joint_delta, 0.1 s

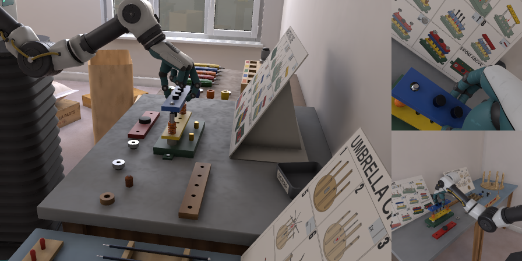R joints 48 15 77 8 -85 4, 644 -362 926, -1 -2 -100, 99 -16 0, 38, tips 15 21 124, 24 74 125, 6 74 125, -10 43 56, -22 42 51. Torso joints 307. Base. Camera 675 -1300 1232, 2 92 -40, 100 -1 3

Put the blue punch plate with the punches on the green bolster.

R492499495499515500485t503531490i498484496m499485495r500500500l500500500 B500500500
